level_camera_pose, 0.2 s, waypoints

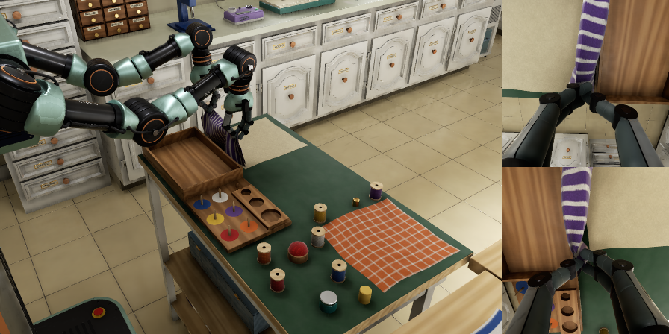R -55 702 1225, -6 99 9, 84 0 54, 0, tips 0 -11 146, 12 1 147, -12 2 147. L -155 693 1380, 5 99 -9, -85 0 -53, 0, tips 0 3 144, 12 2 146, -12 -7 146. Base. Camera 827, -1 56 83, 100 2 0
R486675556494599509584500554000t500500500i500500500m500500500 L461673595505599491415500447000t500500500i500500500m500500500 B500500500

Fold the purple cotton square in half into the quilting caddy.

R486677556494599509584500553000t500528485i500480489m500480489 L461675595506599491415500447000t500480487i500516491m500518491
